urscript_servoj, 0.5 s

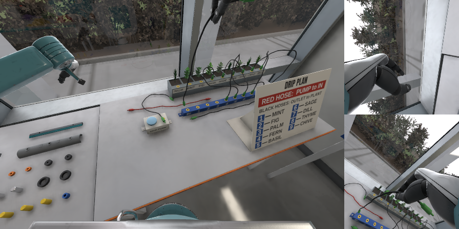R joints 121 35 -74 101 72 -84 54, 541 -109 476, 26 6 -96, 94 22 27, 0, tips 14 40 124, 17 49 125, 6 45 63. L joints 87 54 -76 89 29 -82 19, 616 466 246, 0 71 -71, -100 0 0, 18, tips 15 -23 124, 15 -70 126, 7 -43 74. Torso joints 302. Base. Head 0 50. Camera 148 0 553, 64 0 -77, 0 -100 0
servoj([2.1111, 0.6192, -1.2925, 1.7699, 1.2607, -1.4589, 0.9362]) # right
rq_move(255) # right
set_thumb([0.014, 0.040, 0.124]) # right
set_index([0.017, 0.049, 0.125]) # right
set_middle([0.006, 0.045, 0.063]) # right
servoj([1.5207, 0.9435, -1.3276, 1.5471, 0.5132, -1.4346, 0.3361]) # left
rq_move(206) # left
set_thumb([0.015, -0.023, 0.124]) # left
set_index([0.015, -0.070, 0.126]) # left
set_middle([0.007, -0.043, 0.074]) # left
set_torso([0.302])
set_base([0.000, 0.000, 0.0000])
set_head([-0.0001, 0.8713])

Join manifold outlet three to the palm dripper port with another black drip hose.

servoj([2.1685, 0.6221, -1.2458, 2.0082, 1.3722, -1.5051, 1.0832]) # right
set_thumb([0.016, 0.050, 0.121]) # right
set_index([0.019, 0.039, 0.121]) # right
servoj([1.5209, 0.9434, -1.3277, 1.5492, 0.5127, -1.4367, 0.3370]) # left
rq_move(207) # left
set_index([0.014, -0.070, 0.125]) # left
set_base([0.000, 0.000, -0.0003])
